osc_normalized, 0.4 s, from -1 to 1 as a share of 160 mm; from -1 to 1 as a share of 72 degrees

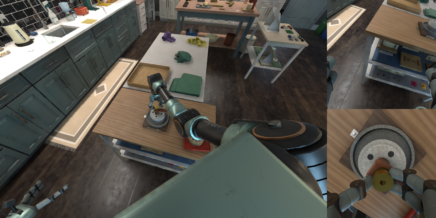R 614 -270 160, 0 0 -100, -4 -100 0, 20, tips 0 -19 144, 12 19 146, -12 18 146. L 431 367 180, 65 -57 -50, -56 -81 18, 126, tips 0 75 145, 12 -74 147, -12 -74 147. Base. Head -30 52. Camera 117 -36 841, 53 -31 -79, -50 -87 0

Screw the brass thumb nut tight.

[0.007, -0.002, -0.001, -0.007, -0.001, -0.665, 0.91, 0.000, 0.000, 0.000, 0.000, 0.000, 0.000, 0.000, 0.000, 0.000, 0.000, 0.000, 0.000, 0.000, 0.000, 0.000, -1.00, 0.000, 0.000, 0.000, 0.000, 0.000, 0.000, 0.000, 0.000, 0.000, 0.000, 0.000, 0.000, 0.000, 0.000]
